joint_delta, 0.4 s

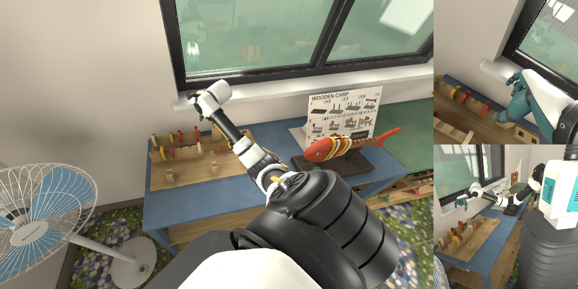R joints 22 32 95 20 -70 32, 571 -431 241, 25 12 -96, 88 -44 17, 51, tips 15 2 124, 15 91 125, 6 44 74, -9 40 66, -21 39 59. Torso joints 440. Base. Head -43 49. Camera 49 -58 740, 48 -45 -76, -68 -73 0

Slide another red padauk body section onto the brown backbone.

R467411406376632525499t500500500i500500500m500500500r500500500l500500500 B500500500
